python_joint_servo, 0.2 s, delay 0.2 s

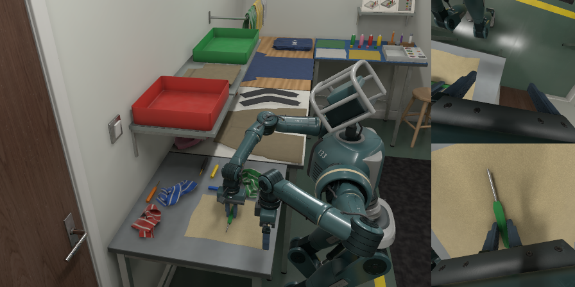R joints 98 -8 -110 70 -75 73 -15, 451 105 17, 0 1 -100, 100 -2 0, 18. L joints 24 108 -7 131 -65 93 -143, 280 360 181, 0 0 -100, 0 100 0, 110. Torso joints 297. Base. Camera 207 1336 1095, 21 -84 -51, -97 -22 -3
right.servo_j([1.706, -0.135, -1.918, 1.218, -1.307, 1.273, -0.263])
right.gripper.move(0.018)
left.servo_j([0.427, 1.888, -0.116, 2.288, -1.138, 1.619, -2.501])
left.gripper.move(0.110)
torso.move(0.297)
base.move(0.000, 0.000, 0.000)

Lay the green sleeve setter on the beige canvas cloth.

right.gripper.move(0.033)
